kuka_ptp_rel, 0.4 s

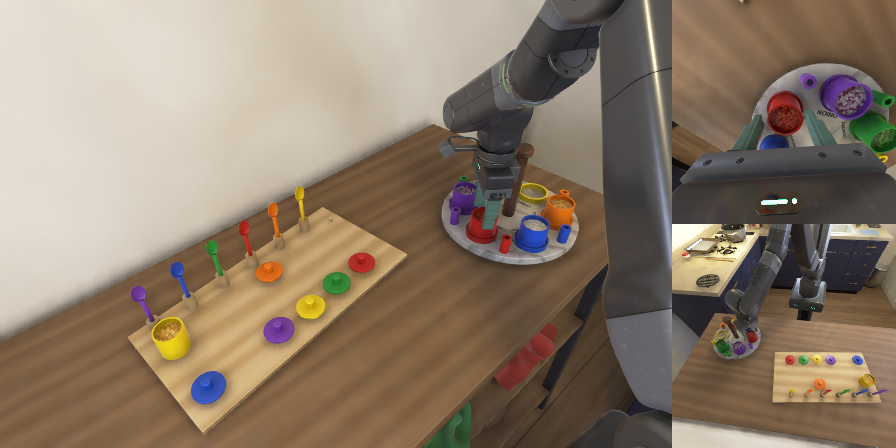R joints 22 48 80 0 53 102, 540 -261 79, 0 0 -100, 83 -55 0, 62. Torso joints 503. Base. Camera 99 313 631, 68 -36 -64, -52 -85 -7

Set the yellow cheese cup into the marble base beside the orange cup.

PTP_REL {A1 -6.96, A2 -4.23, A3 2.46, A4 0.04, A5 1.82, A6 6.93}
GRIP(64.7)
